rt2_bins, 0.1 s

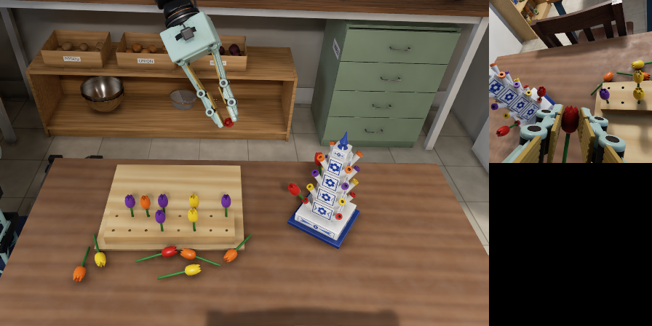R 826 -144 262, 41 -58 -71, -89 -6 -46, 23. Base. Camera 792 -1002 870, 8 74 -66, 100 -6 5

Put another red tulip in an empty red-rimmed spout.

0 151 132 130 110 137 143 230 128 128 128
